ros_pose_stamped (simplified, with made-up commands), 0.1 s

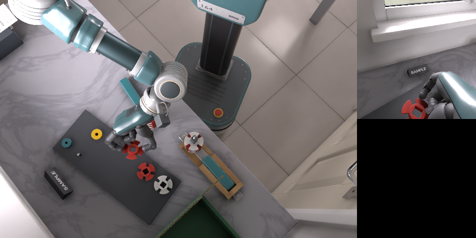R 532 -45 140, 53 25 -81, 42 -91 -1, 30, tips 16 16 108, 16 76 107, 6 45 63, -10 43 56, -22 42 51. Camera 609 119 981, -23 -11 -97, -40 92 -1
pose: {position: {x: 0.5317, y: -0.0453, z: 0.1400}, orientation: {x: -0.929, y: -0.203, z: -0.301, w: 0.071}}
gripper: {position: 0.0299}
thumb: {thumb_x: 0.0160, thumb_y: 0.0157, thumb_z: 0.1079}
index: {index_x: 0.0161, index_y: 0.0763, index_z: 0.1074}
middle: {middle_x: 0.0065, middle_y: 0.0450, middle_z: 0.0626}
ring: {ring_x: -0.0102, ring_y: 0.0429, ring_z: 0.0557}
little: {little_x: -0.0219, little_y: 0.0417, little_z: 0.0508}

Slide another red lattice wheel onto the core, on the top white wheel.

pose: {position: {x: 0.5031, y: -0.0169, z: 0.1516}, orientation: {x: -0.910, y: -0.279, z: -0.289, w: 0.095}}
gripper: {position: 0.0145}
thumb: {thumb_x: 0.0163, thumb_y: 0.0228, thumb_z: 0.1064}
index: {index_x: 0.0171, index_y: 0.0696, index_z: 0.1055}
middle: {middle_x: 0.0065, middle_y: 0.0451, middle_z: 0.0626}
ring: {ring_x: -0.0106, ring_y: 0.0434, ring_z: 0.0554}
little: {little_x: -0.0216, little_y: 0.0417, little_z: 0.0507}
